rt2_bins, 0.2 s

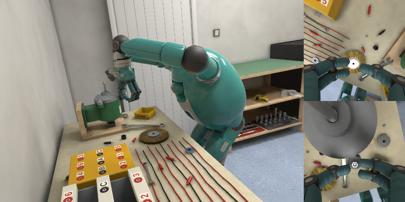R 482 8 986, 10 0 -99, -30 -95 -3, 13, tips 0 -15 130, 12 15 131, -12 14 130. L 489 277 1018, 0 0 -100, 42 -91 0, 17, tips 0 18 130, 12 -17 131, -12 -16 131. Base. Camera 631 1170 1282, -25 -92 -29, -95 29 -12

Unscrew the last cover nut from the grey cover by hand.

0 129 129 129 133 128 65 228 128 128 128 128 128 128 128 128 128 128 128 128 128 128 128 221 128 128 128 128 128 128 128 128 128 128 128 128
